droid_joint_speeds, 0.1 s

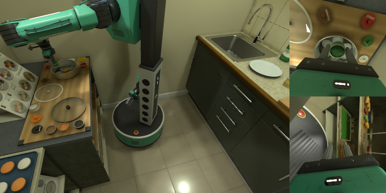R joints -4 6 -93 41 -139 -27 67, 52 96 519, 22 81 -55, 29 48 83, 34. L joints 82 51 -109 97 80 -66 90, 572 308 936, 0 1 -100, 65 -76 0, 53. Torso joints 785. Base. Camera -506 918 1613, 30 -64 -71, -90 -44 2

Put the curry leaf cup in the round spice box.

[0.00, 0.00, 0.00, 0.00, 0.00, 0.00, 0.00, 0.69, 0.00, 0.00, 0.00, 0.00, 0.00, 0.00, 0.00, 0.66, 0.000, 0.000, 0.000, 0.00]
